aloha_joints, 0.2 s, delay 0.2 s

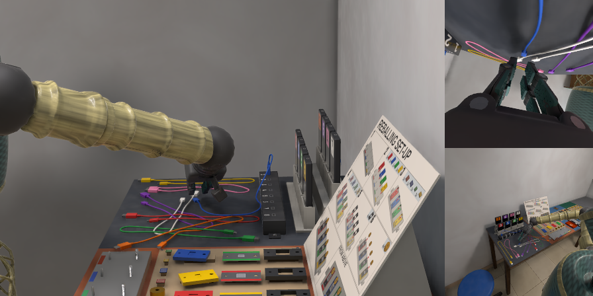R joints 110 76 51 113 -30 -49 91, 614 -296 53, 3 84 -54, -100 3 -1, 19. Torso joints 564. Base. Camera 284 -1889 521, 23 94 -23, 97 -24 -3
[1.921, 1.335, 0.890, 1.968, -0.520, -0.848, 1.592, 0.17, 0.564, 0.000, 0.000, 0.000]

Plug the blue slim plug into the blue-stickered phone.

[1.810, 1.284, 0.940, 1.902, -0.390, -0.932, 1.406, 0.18, 0.563, 0.000, 0.000, 0.000]
